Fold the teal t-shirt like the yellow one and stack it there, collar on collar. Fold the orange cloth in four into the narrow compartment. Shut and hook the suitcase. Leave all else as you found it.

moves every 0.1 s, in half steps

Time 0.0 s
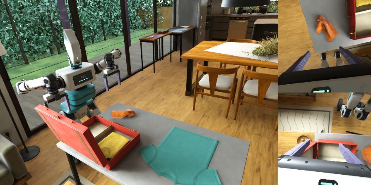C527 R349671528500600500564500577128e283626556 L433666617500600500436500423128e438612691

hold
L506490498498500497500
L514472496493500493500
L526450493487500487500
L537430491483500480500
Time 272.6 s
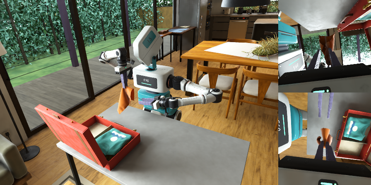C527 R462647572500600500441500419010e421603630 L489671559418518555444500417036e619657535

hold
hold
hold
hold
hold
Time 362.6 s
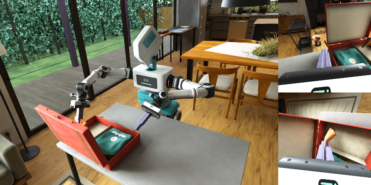C527 R381688515483590459553543573003e415628614 L481669472434546441430490571000e600641524

R495528492
R498530497
R500530500
R501530502
R503530505
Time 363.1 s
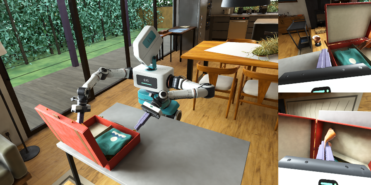C527 R380697514483590459554543572003e414631613 L481669472434546441430490571000e600641524

R507526512
R512518516e483498522
R516514521e483494525 L500500500e498492501
R518512524e485486526
R518512524503502501500e489488524
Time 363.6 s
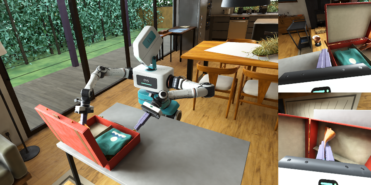C527 R384701520482589459554544572003e410629619 L481669472434546441430490571000e600640524

R519516523e487498520
R518518522e486502518
R516516521502500499500
R514516519503500498500
R514518519
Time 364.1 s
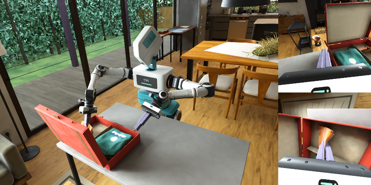C527 R389706525482591462554542573003e407629624 L481669472434546441430490571000e600640524

R514520519503500501500
R514522519503500501500e492504510
R513522518504502500500e489514509
R513524518e491512508
R513522518503502501500
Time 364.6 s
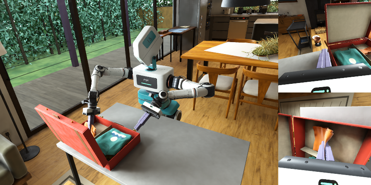C527 R393712531482591464555540573003e405630627 L481669472434546441430490571000e600640524

R512522519
R511520514503500501500
R511518514504500500500
R509514511504502500500
R505510508504502500500
